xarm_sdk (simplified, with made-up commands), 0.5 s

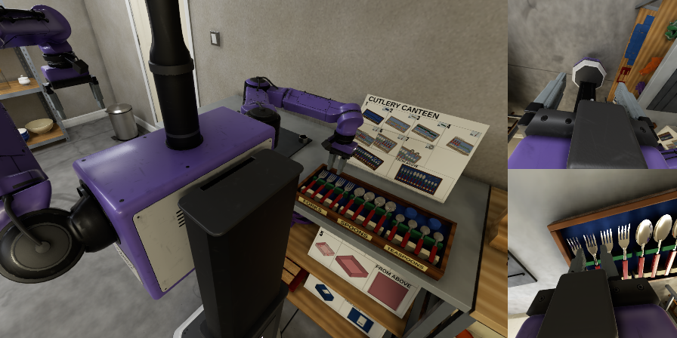R -48 -555 939, -1 1 -100, -100 4 1, 30. L 523 38 1182, 0 0 -100, 0 -100 0, 94. Base. Camera -304 209 1486, 52 -60 -60, -74 -67 3
right.set_servo_cartesian([-47.6, -554.6, 939.4, 179.6, 0.5, -92.5])
right.set_gripper_position(269)
left.set_servo_cartesian([522.9, 38.4, 1182.1, -180.0, 0.0, 0.0])
left.set_gripper_position(850)
base.move(0.0, 0.0, 0.0)

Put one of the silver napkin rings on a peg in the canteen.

right.set_servo_cartesian([93.7, -591.5, 939.1, 179.8, 0.6, -93.7])
left.set_servo_cartesian([522.8, 38.6, 1182.1, -180.0, 0.0, 0.0])
